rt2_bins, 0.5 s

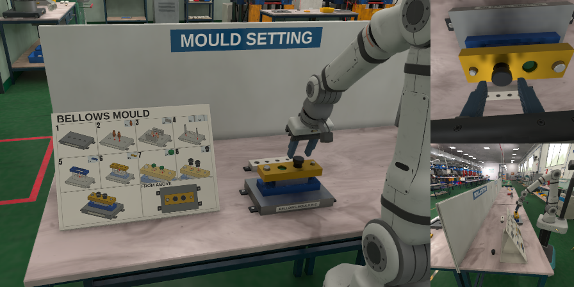R 250 -389 145, 17 -30 -94, 88 48 0, 44. Base. Camera 279 595 622, 19 -88 -43, -97 -22 2

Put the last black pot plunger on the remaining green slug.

0 128 128 148 128 128 128 153 128 128 128
